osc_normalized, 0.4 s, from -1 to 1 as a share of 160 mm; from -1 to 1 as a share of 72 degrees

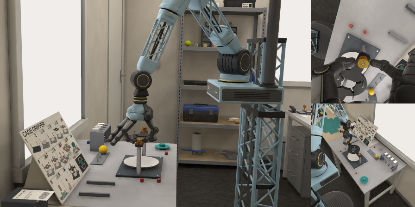R 539 326 156, 0 1 -100, 94 33 1, 36, tips 0 -31 157, 30 125 157, 0 28 160, -30 125 157. Base. Camera 515 1873 574, -3 -99 -15, -100 2 3

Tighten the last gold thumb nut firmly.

[0.010, 0.004, 0.000, -0.007, 0.000, 0.681, 0.53, 0.000, 0.000, 0.000, 0.000, 0.000, 0.000, 0.000, 0.000, 0.000, 0.000, 0.000, 0.000, 0.000, 0.000, 0.000]
